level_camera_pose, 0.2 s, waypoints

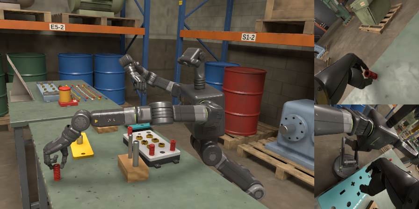R -92 383 1617, 0 100 0, 85 0 -53, 27, tips 15 17 124, 16 76 126, 6 43 74, -10 40 66, -21 39 60. L -372 529 917, 0 100 0, 98 0 20, 12, tips 15 -26 125, 15 -64 126, 6 -43 75, -10 -41 66, -21 -39 60. Base. Camera 589, 1 27 96, 100 -5 0
R477596654500600500585500447027t500500500i500500500m500500500r500500500l500500500 L407632479500600500598500520012t500500500i500500500m500500500r500500500l500500500 B500500500

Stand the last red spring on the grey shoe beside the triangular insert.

Rl500500499 L407632479500600500598500520008t500498499i501507499
